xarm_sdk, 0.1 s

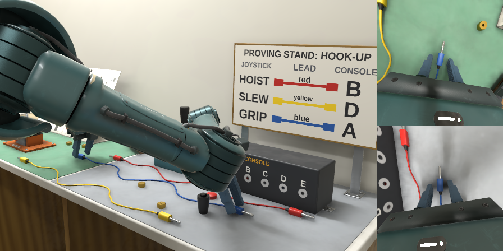R 533 -248 19, 8 -39 -92, -99 -17 -1, 36. L 538 359 25, 1 39 -92, 100 -1 1, 36. Base. Camera -187 -717 406, 74 63 -23, 65 -76 0
right.set_servo_cartesian([532.7, -248.1, 19.3, -179.3, -23.7, -80.8])
right.set_gripper_position(282)
left.set_servo_cartesian([538.0, 359.5, 24.5, 179.7, -23.1, 89.6])
left.set_gripper_position(277)
base.move(0.0, 0.0, 0.0)

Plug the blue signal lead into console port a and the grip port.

right.set_servo_cartesian([532.7, -248.1, 10.4, -179.2, -23.5, -80.8])
left.set_servo_cartesian([538.0, 359.5, 15.5, 179.6, -23.1, 89.5])
base.move(-0.1, 0.2, 0.0)
